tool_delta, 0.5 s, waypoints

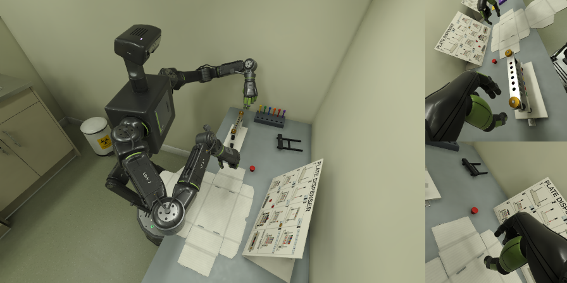R 82 725 550, 0 100 0, 98 0 18, 28, tips 15 17 124, 15 76 125, 6 43 74, -10 40 66, -21 39 59. L 204 697 985, -1 100 1, -2 -1 100, 37, tips 15 -21 124, 23 -72 125, 6 -72 125, -10 -41 66, -22 -39 59. Base. Camera 897, 1 72 70, 100 -1 0

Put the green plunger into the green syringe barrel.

R500500500500500500499t500499500i500501500m500500500r500500500l500500499 L459513458500500444499t500500500i500500500m500500500r500500500l500500499 B500500500
